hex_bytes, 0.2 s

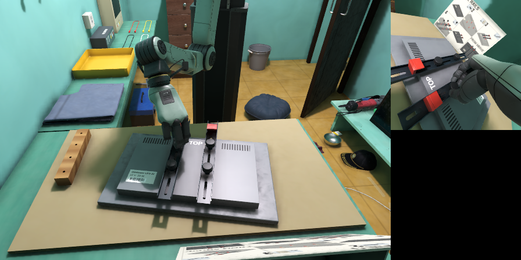R -60 490 576, 0 100 1, 40 1 -92, 17, tips 19 38 148, 30 75 149, 8 74 148, -13 48 75. Base. Camera 595, -1 62 78, 100 1 0

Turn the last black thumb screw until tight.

7FF7F98027F87F3BA6FA67FC7F080D8008008008008008008007FB7EF800800800
